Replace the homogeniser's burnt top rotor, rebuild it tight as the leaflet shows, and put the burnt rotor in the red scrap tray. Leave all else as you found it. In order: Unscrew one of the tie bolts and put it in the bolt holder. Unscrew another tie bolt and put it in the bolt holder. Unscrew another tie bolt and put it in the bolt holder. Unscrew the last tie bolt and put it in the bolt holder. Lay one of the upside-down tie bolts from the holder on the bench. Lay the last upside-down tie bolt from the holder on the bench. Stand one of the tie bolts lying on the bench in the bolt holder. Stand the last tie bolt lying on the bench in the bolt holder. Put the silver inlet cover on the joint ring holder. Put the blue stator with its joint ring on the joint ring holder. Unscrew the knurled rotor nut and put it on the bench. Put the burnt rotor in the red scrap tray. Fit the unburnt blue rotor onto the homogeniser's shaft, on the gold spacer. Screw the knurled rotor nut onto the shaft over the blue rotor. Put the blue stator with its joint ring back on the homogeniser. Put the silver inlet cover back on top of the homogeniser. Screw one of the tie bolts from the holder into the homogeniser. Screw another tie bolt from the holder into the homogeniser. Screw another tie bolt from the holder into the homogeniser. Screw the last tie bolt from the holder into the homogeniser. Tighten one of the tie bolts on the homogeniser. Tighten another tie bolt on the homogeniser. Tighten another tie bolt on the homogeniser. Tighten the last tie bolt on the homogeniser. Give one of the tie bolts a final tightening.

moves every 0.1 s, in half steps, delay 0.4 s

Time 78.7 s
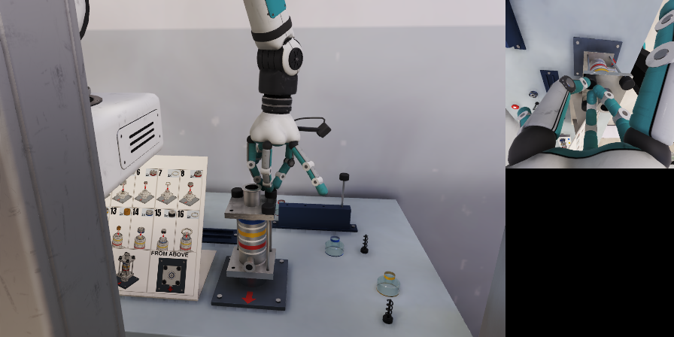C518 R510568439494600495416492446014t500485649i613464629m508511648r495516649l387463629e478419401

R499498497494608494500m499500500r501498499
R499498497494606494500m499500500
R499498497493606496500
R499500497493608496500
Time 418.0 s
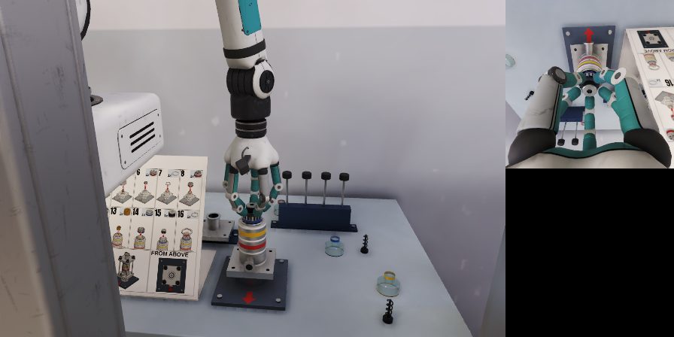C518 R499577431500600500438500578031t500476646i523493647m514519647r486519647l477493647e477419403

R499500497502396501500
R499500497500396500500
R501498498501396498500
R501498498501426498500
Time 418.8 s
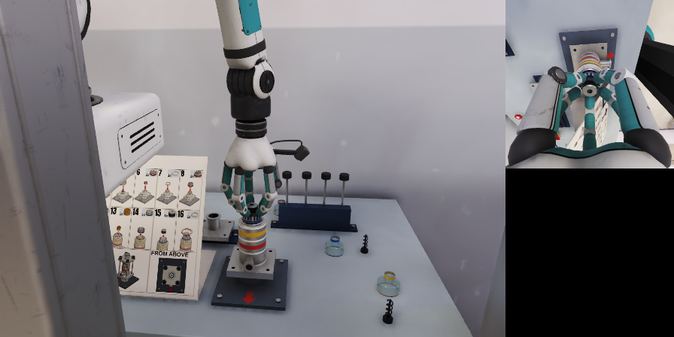C518 R499577431500600500414500449031t500476646i523493647m514519647r486519647l477493647e477419403

R499498497500504500500t500504500i496501500m498497500r502497500l504501500
R499498497500506500500m497496500r503496500l505502500
R499498497500508500500t500505500i495502500m497496500r503496500l505502500
R501500498500514500500i497501500m498498500r502498500l502501500
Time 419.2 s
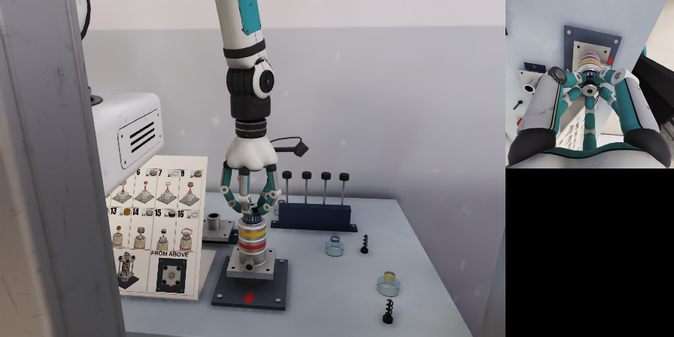C518 R499577431500600500422500437031t500476646i523493647m514519647r486519647l477493647e477419403

R501500498500524500500t500504498i494502497m496495497r504495497l507502497
R499498497500556500500t500509495i487505492m491488492r508488492l514504492
R499498497500588500500t500514491i480507487m487482486r512482486l522506486
R499498497500602500500t500514492r512483487
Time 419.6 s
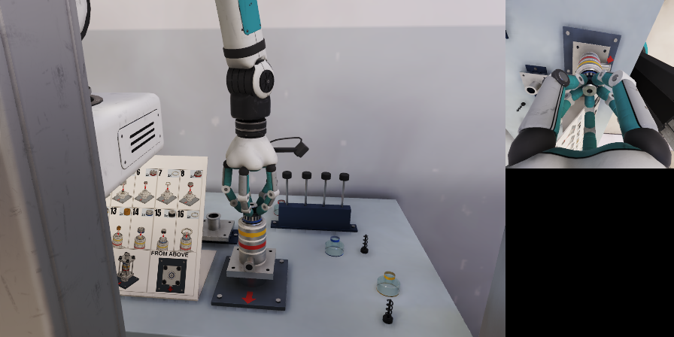C518 R499577431500600500419500441023t500481647i518494647m511516647r489515647l482494647e477419403

R499496497501606498500r511484488
R499496497501606498500
R499496497500606500500
R501496498500606500500
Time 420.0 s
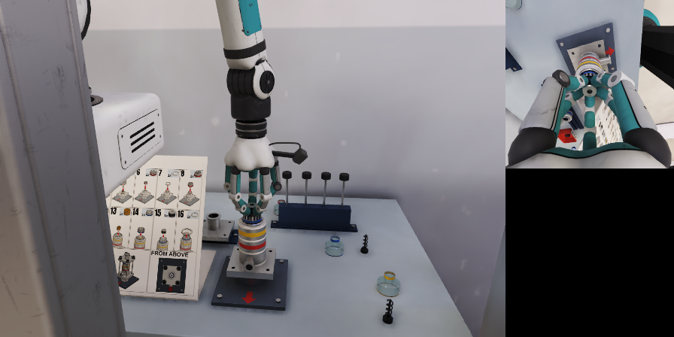C518 R499578431500600500401500485018t500483645i516494645m510514646r490514645l484496646e477419403

R501496498500606500500
R499496497500604500500
R499496497502606501500
R499496497500606500500i482508489m487484488l521504487
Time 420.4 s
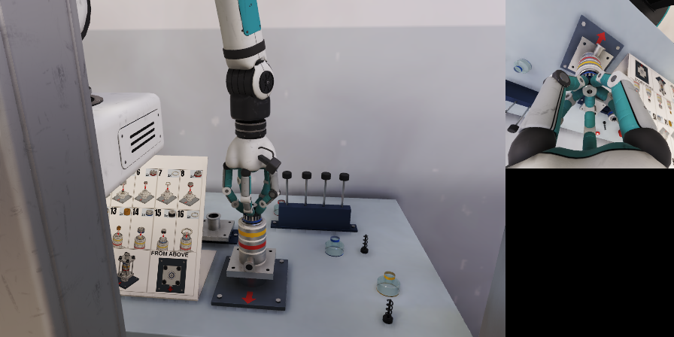C518 R499578431500600500419500559018t500483645i516494645m510513645r490514645l484496646e477419403

R499496497500606500500
R499496497500606500500
R499496497500606500500
R499496497500606500500
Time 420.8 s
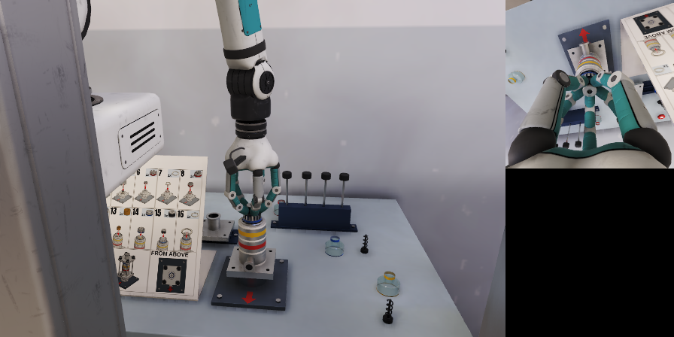C518 R499578431500600500484500599018t500483645i516494645m510514645r490514645l484496646e477419403

R499496497500604500500
R499496497500604500500
R499496497500606500500
R499496497501606498500
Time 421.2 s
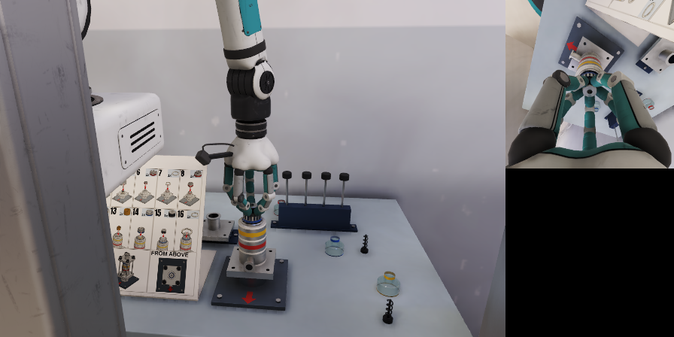C518 R499578431500600500566500575018t500483645i516494645m510514646r490514645l484495646e477419403

R499496497501606498500
R499496497500606500500i482509488r510484489l521503487
R499496497500606500500
R499496497500606500500
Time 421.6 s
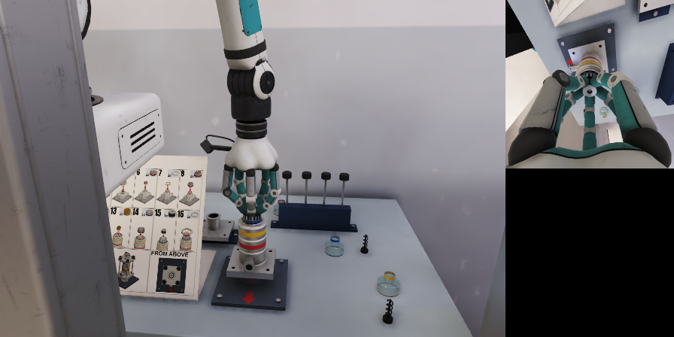C518 R499578431500600500598500517018t500483645i516494645m510514646r490513645l484495646e477419403

R499494497500606500500
R499494497500606500500
R498496499501606498500
R498496499501606498500
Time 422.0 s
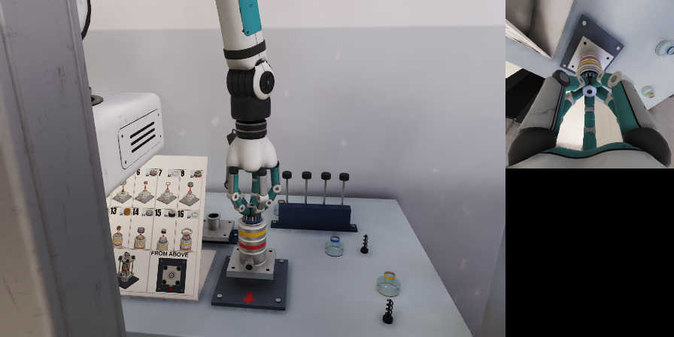C518 R499578431500600500582500443018t500483645i516495645m510514646r490513645l484495646e477419403

R499494497500604500500
R499494497500604500500
R498494499500578500500
R498494499500538500500i482507488m489483487l521505486
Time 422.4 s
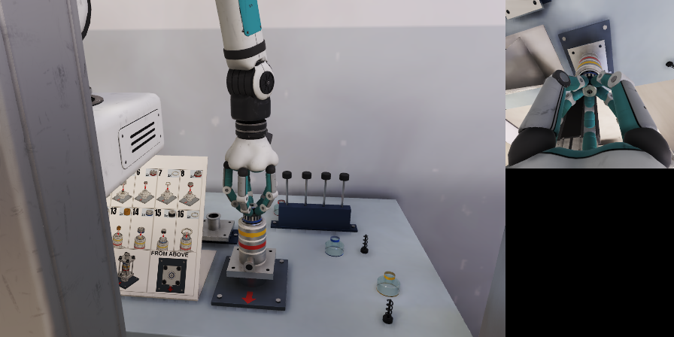C518 R499578431500600500508500400018t500483645i516495645m510514646r490513645l484495646e477419403

hold
hold
Rt500513493i483507489m489484489r510486490l520505488
R499494497500498500500t500506497i491504495m494492495r505493496l510502495
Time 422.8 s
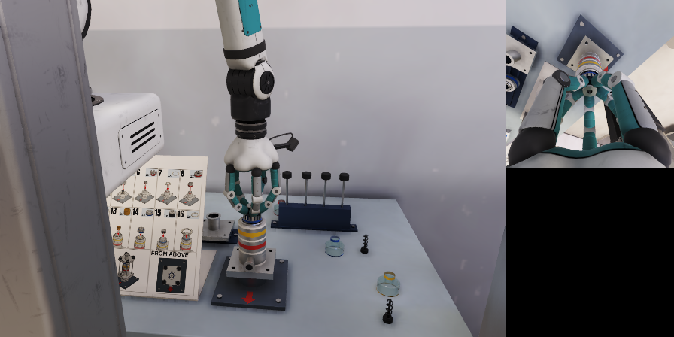C518 R499578431500600500455500411018t500483645i516495645m510514646r490513645l484495646e477419403

R499494497500494500500t500499500i499500500m499500500r500499500l501500500
R499496497500490500500i501500500m500501500r499500500l499500500
R499496497502486501500m501500499r500500499
R498498499502478501500t500500499i500500499m501500499r500501499l500500499
R498500499500464500500t500499499i501499499m501501499r500501499l499500499
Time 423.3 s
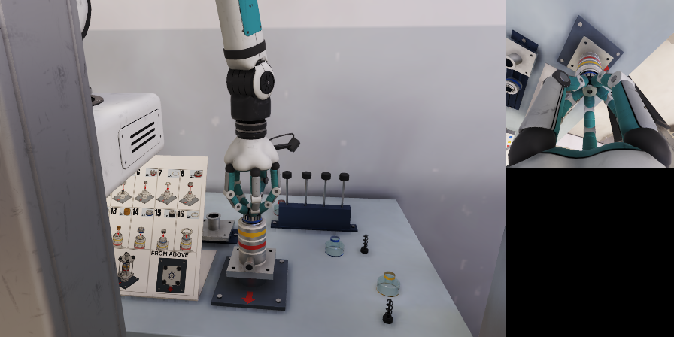C518 R499578431500600500456500410019t500482646i516495646m510514646r489514646l483495646e477419403

R501500498500436500500t500497499i502499499m502502499r499503499l498499499
R501498498500410500500t500498500i502499500m501502500r499502500
R499498497501398498500m501501500
R499498497501396498500t500499501i502499501m501501501r499501501l498499501
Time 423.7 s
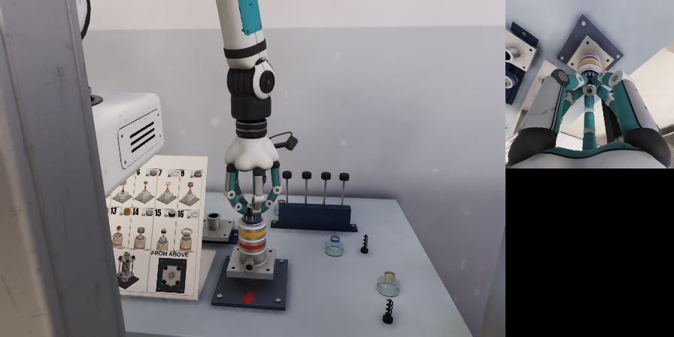C518 R499577431500600500468500405022t500481645i518494646m512516646r488515646l482494646e477419403

R499498497500396500500m501502501r499502501l497499501
R499498497499396502500t500498501i502499501
R499500497500396500500r499502501
R499500497500396500500
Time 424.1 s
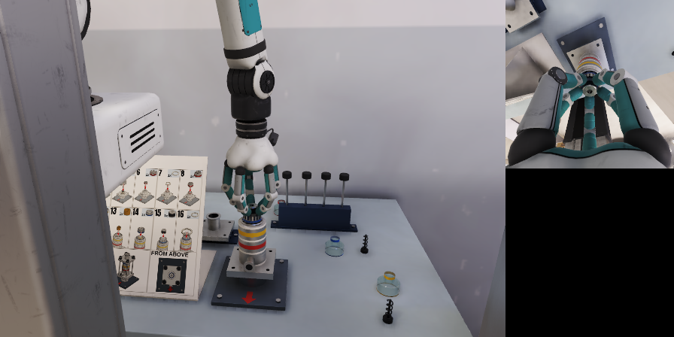C518 R499577431500600500533500406027t500478645i520493646m513517645r487517645l480493645e477419403

R499498497500396500500
R501498498500396500500
R501498498500396500500
R499498497500396500500
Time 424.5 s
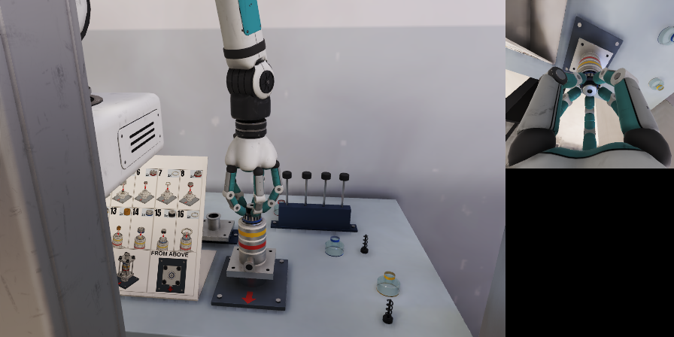C518 R499578431500600500585500447030t500477646i522493646m513519646r486518646l478493646e477419403

R499498497500396500500
R499498497500396500500
R499498497500396500500
R499498497500396500500
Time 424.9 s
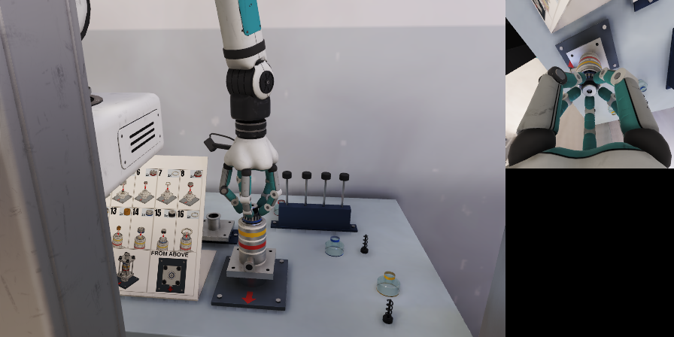C518 R499578431500600500598500521031t500476646i522492647m513519646r486519647l477493646e477419403

R501500498500396500500
R501500498500396500500
R499498497500396500500
R499498497500396500500
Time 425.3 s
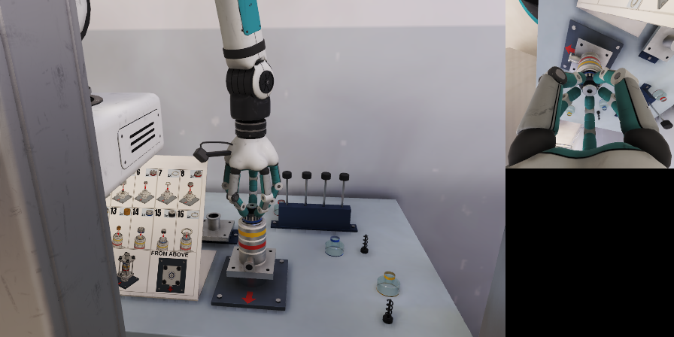C518 R499577431500600500548500588031t500476646i522492647m513519646r486519647l477493646e477419403

R499498497500402500500
R499498497500438500500
hold
hold
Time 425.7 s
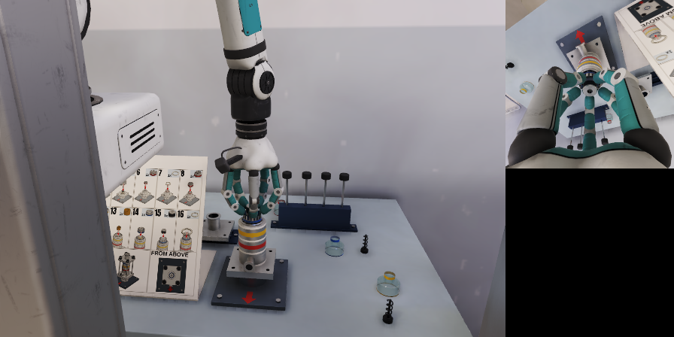C518 R499578431500600500483500598031t500476646i522492647m513519646r486519647l477493646e477419403

hold
Rt500503500i497501500m499498500r502497500l503501500
R500498500500502500500t500504500i495502500m498497500r503496500l504502500
R500498500500504500500t500504500r503496500l504502500
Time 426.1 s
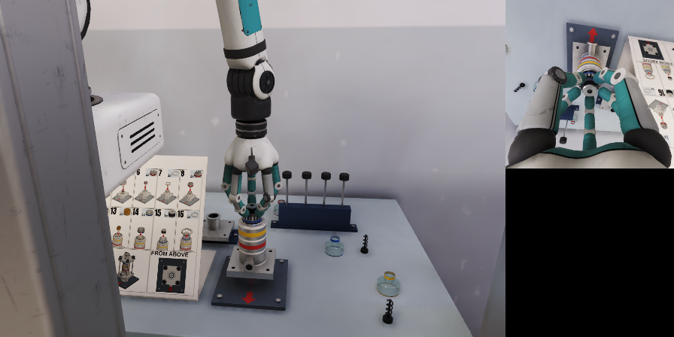C518 R499577431500600500440500580031t500476646i522492647m513519646r486519647l477492646e477419403

R499500497500508500500t500504500i496502500m498497500r503496500l505502500
R499500497500514500500t500501500i499501500m500499500r501499500l501500500
R499498497500526500500t500504498i493502496m497495497r504494496l506502497
R499498497500556500500t500508495i487504492m493491493r508489492l512503492
R499498497500588500500t500510494i485505491m491489492r509487491l514504491
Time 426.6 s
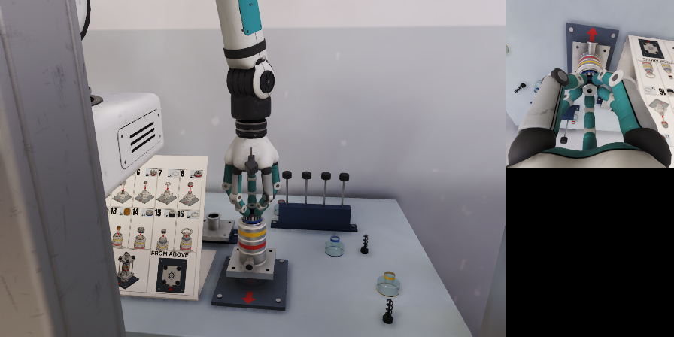C518 R499577431500600500442500581023t500480646i518494647m512516646r489515647l481494647e477419403

R499498497500602500500i485506491m492489493r509487491l515503492
R499496497500606500500t500511494i482507489m490487491r510485489l517504490
R499496497500606500500t500513492i480508487m489485489r511483487l519504488
R499496497500606500500i481508487
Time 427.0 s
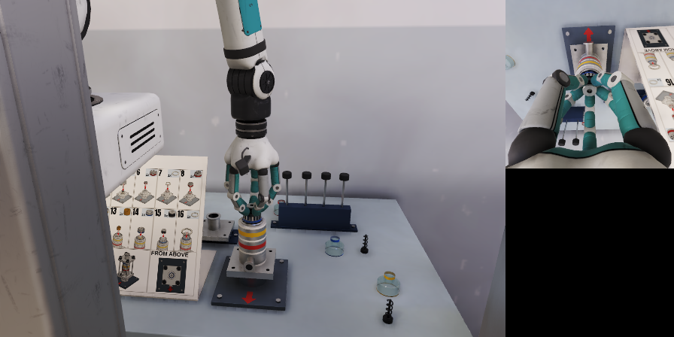C518 R499578431500600500462500592019t500482646i516494646m511514645r490514646l483495646e477419403

R499496497500606500500t500513493m490486490r511483488
R499496497500606500500
R499496497500606500500
R499496497500606500500
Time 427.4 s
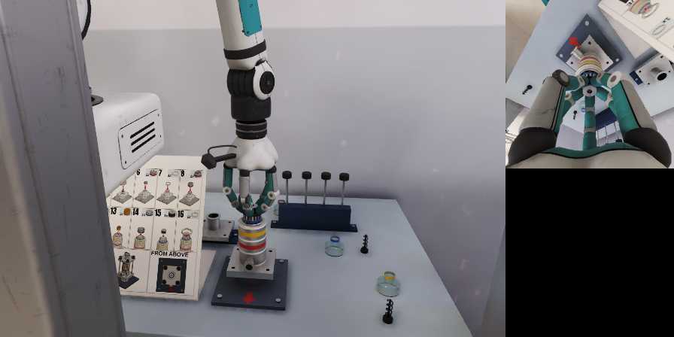C518 R499578431500600500536500593018t500483645i516494646m510514645r490514645l483496645e477420403

R499496497501606498500t500512493l519502489
R498496499501608498500i482511487m488487490r508481488l520500489
R500496500500608500500
R500496500500608500500i482515487m484489490r504479488l519498490
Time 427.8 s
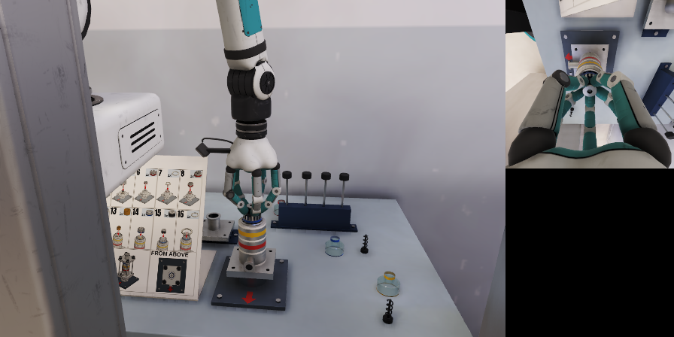C518 R499578431500600500595500531018t500483645i515493645m511513645r492514645l483497645e478420403

R499496497500608500500i484516487m483492490r502478488l520495489
R499496497500608500500i486518488m482495491r500476488l521490489
R499496497500594500500t500513492i488520489m480497491r498475488l522485489
R497494496500556500500i492523490m479500492r496475488l523480489
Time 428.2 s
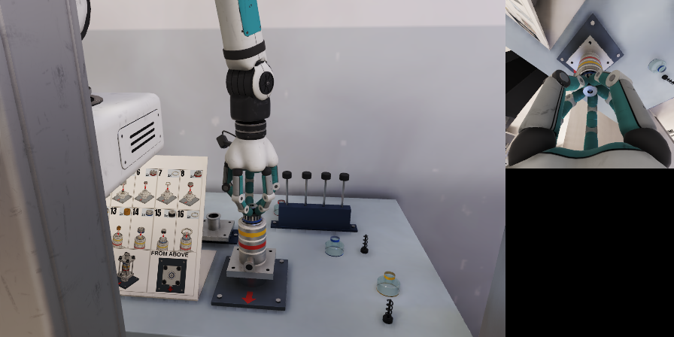C518 R499578431500600500589500455018t500483645i513490645m514509644r496516645l483500645e477420403

Ri492525490m479501493r493474489
Rl525486487
hold
Rt500509495i492512494m488499496r500484492l518492492
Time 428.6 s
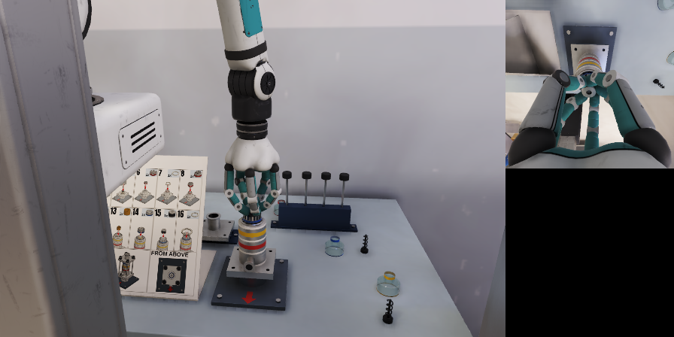C518 R500578431500600500545500411016t500483645i509487643m514506643r500516644l483505644e478420403

Rt500502499i498503499m497500499r499496499l505498499
Rt500499500i501500500m501500500r499500500l500499500
Rm500501500r499500500l499499500
R496496495500502500500t500499500r498500500l499498500
Ri501501500m499502500l499498500
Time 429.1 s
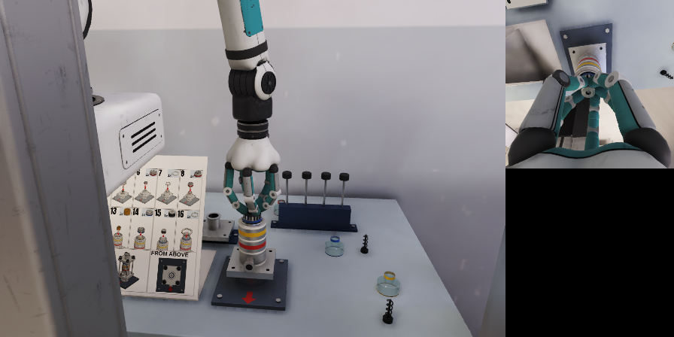C518 R500578431500600500537500407017t500483645i512491644m513507643r500517644l480501645e478420403

Rt500497499i503500499m500504499r496502499l497498499
Rt500493500i510500500m502510500r490506500l494495500
Rt500492501i513500501m503512502r488508501l495494501
Ri510501502m501512503r489503503l497494502
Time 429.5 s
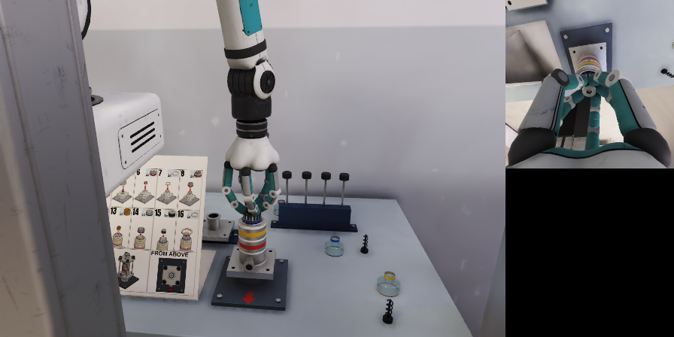C518 R500577431500600500536500407021t500481645i514490645m515508644r499519645l479500645e477419403

R501496498m500506502r493499502
R499486497i501501501m499502501
R499474497l500499500
R499464497
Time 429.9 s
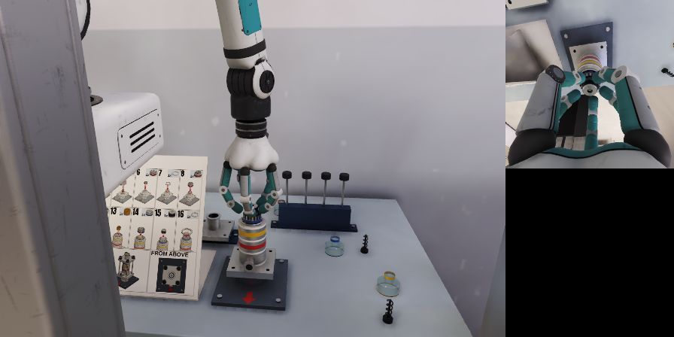C518 R499577431500600500536500407038t500473646i525490645m517520645r488525645l474494646e477419403

R499462497l500499500
R500476500r499500500
hold
R501500498
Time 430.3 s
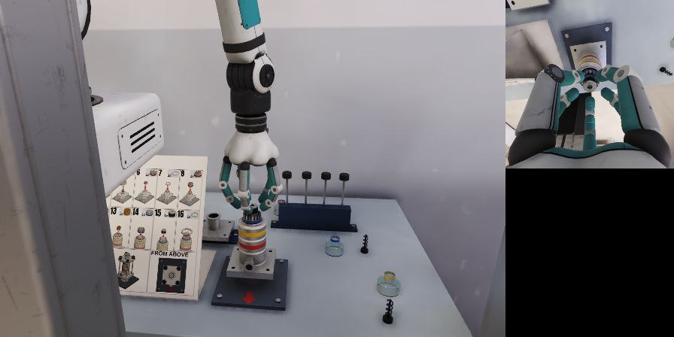C518 R499573431500600500536500407039t500473646i526491646m517522646r484523646l474492647e475416400

hold
R501496503500492500500t500497500i503499500m502503500r498502500l497499500
R503490515500466500500t500493500i506498500m504506500r496505500l494498500
R507482529500438500500t500490500i509497500m506508500r495507500l491497500
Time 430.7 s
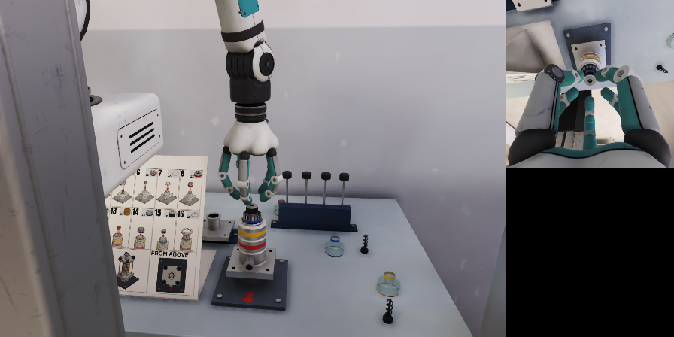C518 R499570431500600500536500407039t500473646i526491646m516522646r483523646l474491647e473414398

R510474541500412500500t500489500i511497500m506509500r494509500l489497500
R509472550500394500500t500489500i511497500m507509500r493509500l489496500
R508476557502388501500r495507500
R507484558502388501500
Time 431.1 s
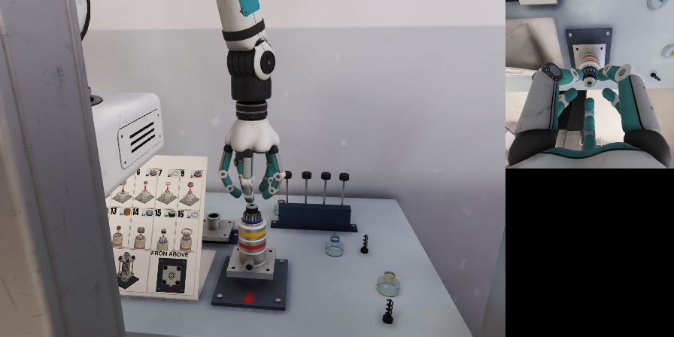C518 R500568434500600500557500418051t500466646i531489646m520527646r480527646l469490647e473414399

R504490561500388500500i502499500
R500494564500386500500l499500500
R499496565500386500500
R499496565502388501500
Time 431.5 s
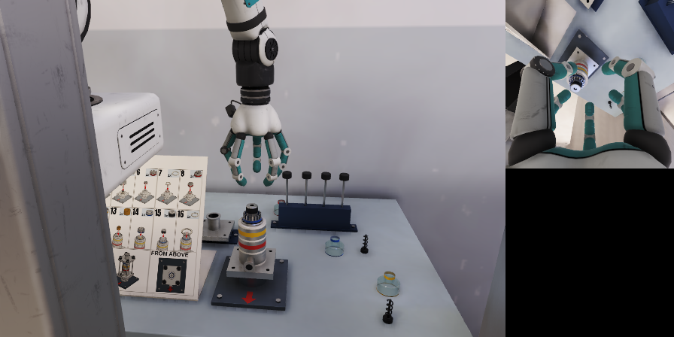C518 R502564446500600500599500484073t500455646i542487646m526535646r474536646l458486647e471415401

R496496562502388501500
R488498560500388500500
R474504557500388500500
R457512550500388500500
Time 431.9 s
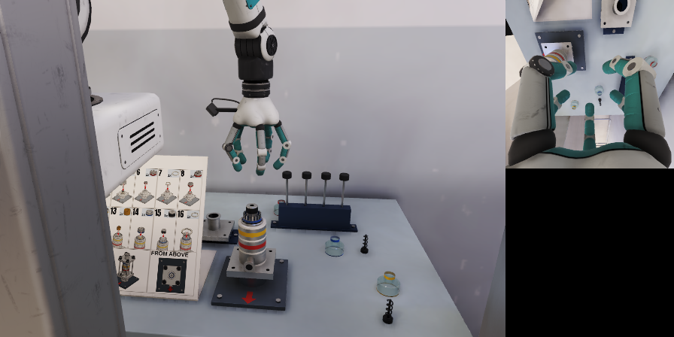C518 R502563461500600500578500563074t500455646i542486646m527536646r473536646l457486647e470419407

R438518544502388501500
R421524537502388501500
R407530534502388501500
R400534530500388500500
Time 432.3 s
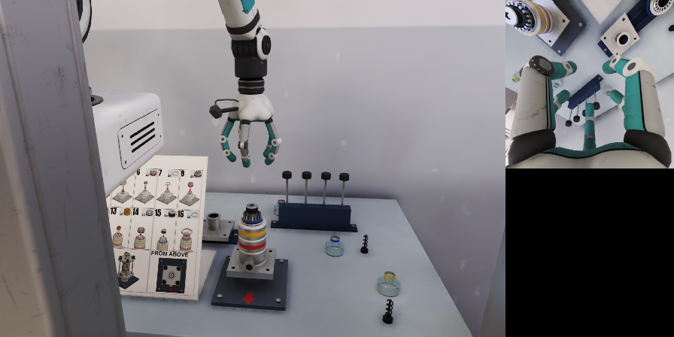C518 R498564472500600499516501599074t500455646i543486646m527536646r473536646l457486647e469422412

R398532529502388501500
R399536527502390501500
R397546522502402501500
R399558514500420500500
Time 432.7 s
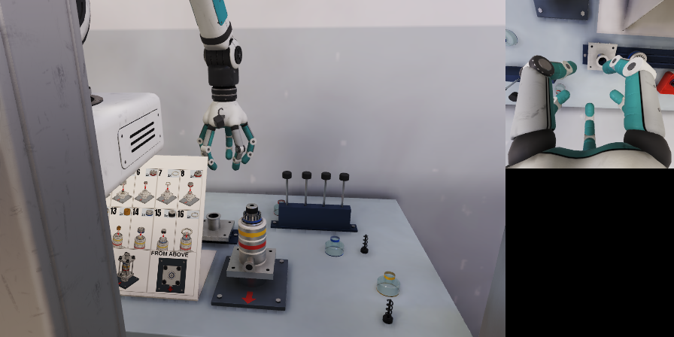C518 R478570481500600499430501572074t500455646i543486646m527536646r473536646l457486647e460427421

R408564503500446500500
R423570495502470501500
R443576492502484501500
R461576493501490503500
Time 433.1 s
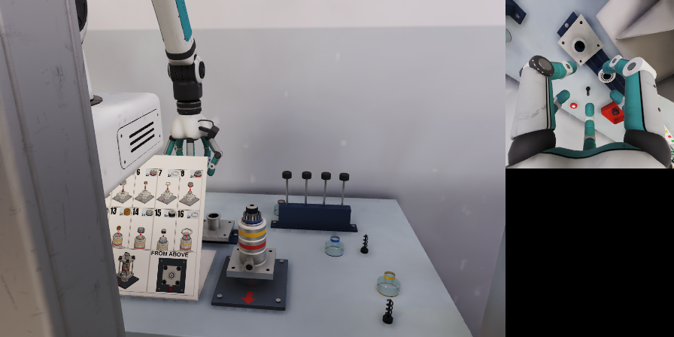C518 R458579486500600500401500514074t500455646i543486646m527536646r473536646l457486647e452432427

R480562494
R495542497502498501500
R502520496
R504506497
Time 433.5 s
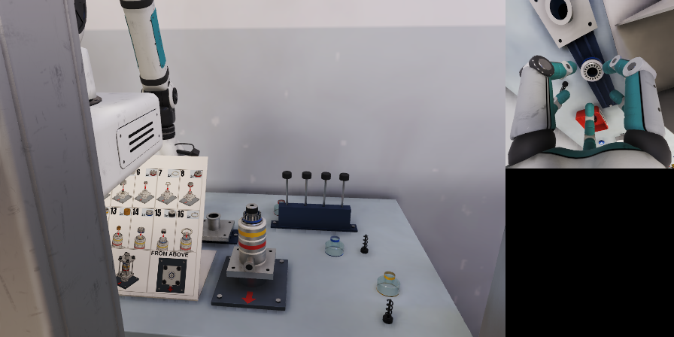C518 R442597486500600499400500491074t500455646i543486646m527536646r473536646l457486647e442445436

hold
hold
R501498498
hold
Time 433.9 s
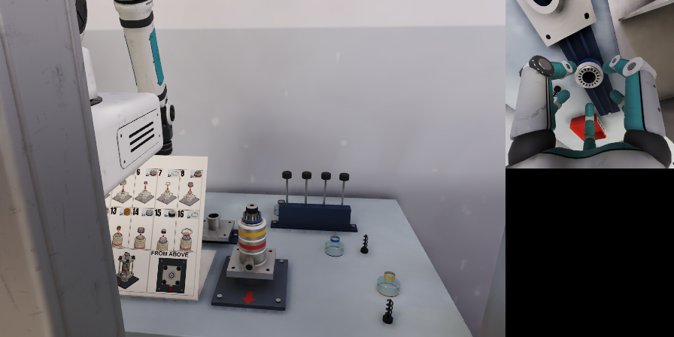C518 R441603485500600500401500490074t500455646i543486646m527536646r473536646l457486647e441450438

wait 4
R504498497
hold
hold
hold
R504514497
R505532498
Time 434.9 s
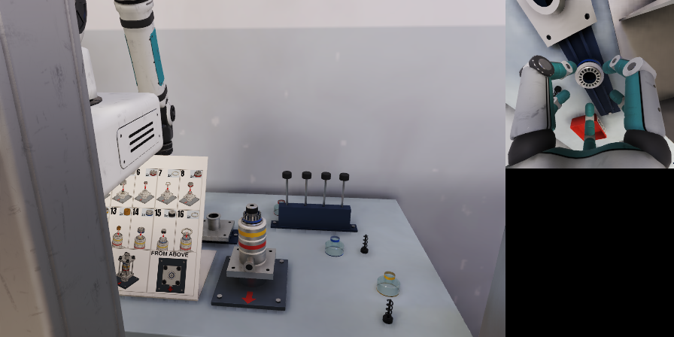C518 R442603485500600500401500490074t500455646i543486646m527536646r473536646l457486647e441450438

R504544497
R502548496
R502542496
R502532496
R501516498
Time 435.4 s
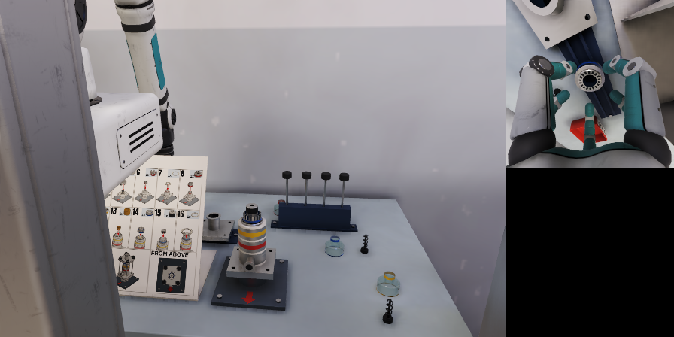C518 R442608486500600500401500490074t500455646i543486646m527536646r473536646l457486647e442455440

hold
hold
hold
R503500499
